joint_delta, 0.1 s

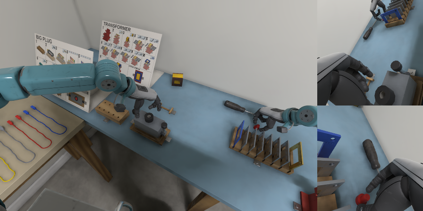R joints 67 45 -82 63 85 -34 -11, 600 -321 26, 0 0 -100, 91 42 0, 15, tips 15 26 124, 16 68 125, 6 43 74. L joints 78 54 -88 113 68 -48 15, 463 156 137, 0 1 -100, -67 75 1, 59, tips 15 -3 126, 21 -93 127, 5 -61 114. Torso joints 382. Base. Head 15 48. Camera 121 20 577, 65 17 -74, 26 -97 0

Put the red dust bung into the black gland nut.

R500500500500500500500501t500500500i500500500m500500500 L500500500500500500500511t500515497i495487497m501517462 B500500500
